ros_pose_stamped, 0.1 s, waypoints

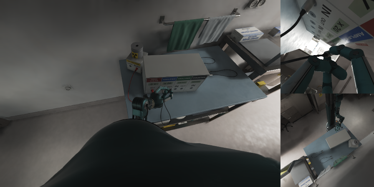R 394 -264 138, 41 -90 -13, 10 -9 99, 21, tips 0 29 107, 12 7 149, -12 7 149. Base. Camera 97 -15 693, 50 -11 -86, -22 -98 0
pose: {position: {x: 0.3938, y: -0.2644, z: 0.1375}, orientation: {x: 0.728, y: 0.181, z: 0.123, w: 0.650}}
gripper: {position: 0.0211}
thumb: {thumb_x: 0.0000, thumb_y: 0.0294, thumb_z: 0.1067}
index: {index_x: 0.0120, index_y: 0.0069, index_z: 0.1494}
middle: {middle_x: -0.0115, middle_y: 0.0067, middle_z: 0.1492}
base: {forward: 0.0000, left: 0.0000, turn_left: 0.000}

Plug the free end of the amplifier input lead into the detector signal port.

pose: {position: {x: 0.4169, y: -0.1688, z: 0.1379}, orientation: {x: 0.698, y: 0.192, z: 0.154, w: 0.672}}
gripper: {position: 0.0075}
thumb: {thumb_x: 0.0000, thumb_y: 0.0294, thumb_z: 0.1066}
index: {index_x: -0.0044, index_y: -0.0027, index_z: 0.1380}
middle: {middle_x: 0.0049, middle_y: -0.0030, middle_z: 0.1377}
base: {forward: -0.0003, left: 0.0000, turn_left: 0.000}
